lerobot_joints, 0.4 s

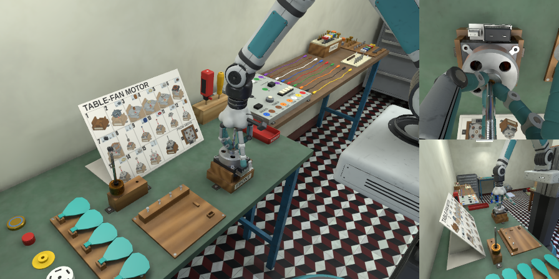R joints -13 37 114 0 29 -23, 519 105 140, 0 0 -100, 81 59 0, 8, tips 0 -14 146, 112 -37 130, 7 8 145, -7 8 145, -112 -36 129. Torso joints 799. Base. Camera 4 819 761, 54 -62 -57, -74 -68 4
{"j1.pos": -12.8, "j2.pos": 36.8, "j3.pos": 114.3, "j4.pos": -0.2, "j5.pos": 29.1, "j6.pos": -23.0, "grip.pos": 5, "thumb_x.pos": 0.0, "thumb_y.pos": -14.3, "thumb_z.pos": 146.3, "index_x.pos": 112.4, "index_y.pos": -36.6, "index_z.pos": 129.5, "middle_x.pos": 6.9, "middle_y.pos": 8.5, "middle_z.pos": 144.7, "ring_x.pos": -6.6, "ring_y.pos": 8.5, "ring_z.pos": 144.7, "little_x.pos": -112.4, "little_y.pos": -36.5, "little_z.pos": 129.2, "t1.pos": 799.0, "forward.pos": 0.0, "left.pos": 0.0, "turn_left.pos": 0.0}

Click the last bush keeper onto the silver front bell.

{"j1.pos": -12.8, "j2.pos": 36.9, "j3.pos": 114.5, "j4.pos": 0.1, "j5.pos": 28.8, "j6.pos": -23.2, "grip.pos": 13, "thumb_x.pos": 0.0, "thumb_y.pos": -14.7, "thumb_z.pos": 146.5, "index_x.pos": 112.4, "index_y.pos": -37.1, "index_z.pos": 128.9, "middle_x.pos": 10.9, "middle_y.pos": 16.6, "middle_z.pos": 149.7, "ring_x.pos": -11.6, "ring_y.pos": 17.1, "ring_z.pos": 149.7, "little_x.pos": -112.6, "little_y.pos": -36.4, "little_z.pos": 129.0, "t1.pos": 797.5, "forward.pos": 0.0, "left.pos": 0.0, "turn_left.pos": 0.0}
